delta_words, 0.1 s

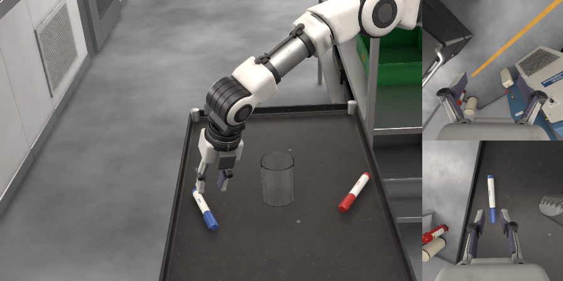R -56 678 961, -24 95 21, 94 17 28, 32. L 475 435 424, 0 100 0, 67 0 -75, 96. Camera 1613, -4 51 86, 100 8 0

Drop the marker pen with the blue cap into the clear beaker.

R down 5 near 6 tipnear 4 ccw 1 tipright 2 L left 1
